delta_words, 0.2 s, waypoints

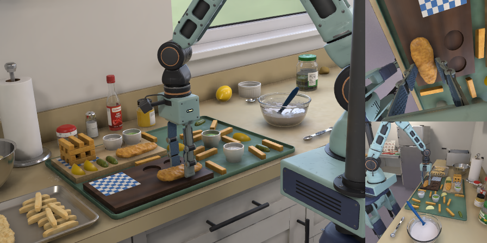R -30 494 1139, 0 100 0, -57 0 82, 50. Base. Camera 541, -2 32 95, 100 6 0

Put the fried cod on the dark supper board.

R down 3 ccw 1 open 15 B500500500
